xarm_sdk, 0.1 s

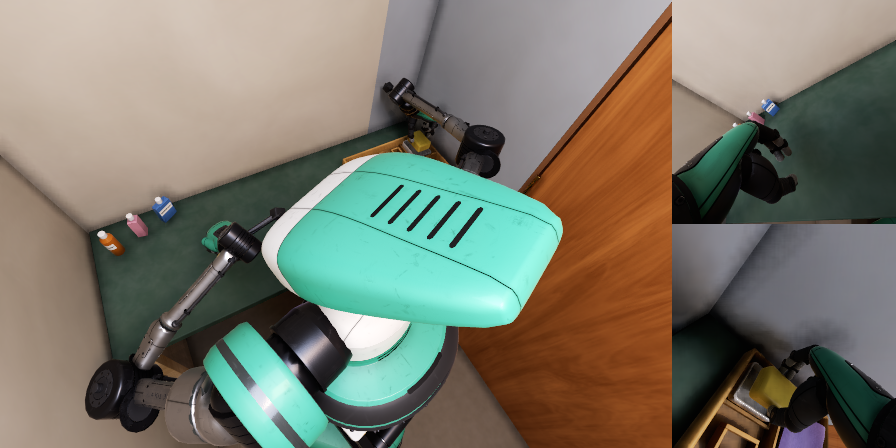R 350 -683 83, -23 8 -97, -30 -96 0, 47, tips 16 16 124, 24 78 125, 7 78 125, -10 43 56, -22 42 51. L 367 66 179, 0 0 -100, -100 0 0, 27, tips 15 -26 124, 24 -68 125, 6 -67 125, -10 -41 66, -21 -40 60. Base. Camera -62 188 940, 35 -40 -85, -70 -71 4
right.set_servo_cartesian([350.5, -683.3, 83.5, -179.8, 14.3, -17.2])
right.set_gripper_position(416)
right.move_thumb(16.0, 15.8, 124.3)
right.move_index(24.1, 77.7, 125.3)
right.move_middle(6.6, 77.9, 125.4)
right.move_ring(-10.1, 43.3, 55.7)
right.move_little(-21.9, 41.5, 51.2)
left.set_servo_cartesian([366.5, 66.4, 178.7, 179.9, 0.1, -90.2])
left.set_gripper_position(235)
left.move_thumb(15.2, -26.0, 124.1)
left.move_index(23.5, -67.7, 125.1)
left.move_middle(6.4, -67.4, 125.1)
left.move_ring(-10.0, -40.7, 65.9)
left.move_little(-21.1, -39.6, 59.6)
base.move(0.0, 0.0, 0.0)

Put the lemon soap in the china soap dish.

right.set_servo_cartesian([352.9, -685.5, 79.3, -179.6, 13.6, -16.1])
right.set_gripper_position(288)
right.move_thumb(16.5, 33.7, 121.3)
right.move_index(22.7, 69.5, 124.4)
right.move_middle(6.3, 69.1, 122.9)
right.move_ring(-10.2, 43.6, 55.4)
right.move_little(-21.2, 40.7, 51.9)
left.set_servo_cartesian([366.5, 66.6, 178.7, 179.9, 0.1, -90.2])
left.set_gripper_position(236)
left.move_thumb(15.1, -25.3, 124.3)
left.move_index(23.5, -67.3, 125.3)
left.move_middle(6.3, -67.5, 125.2)
left.move_ring(-10.0, -40.7, 65.6)
left.move_little(-20.9, -39.6, 59.7)
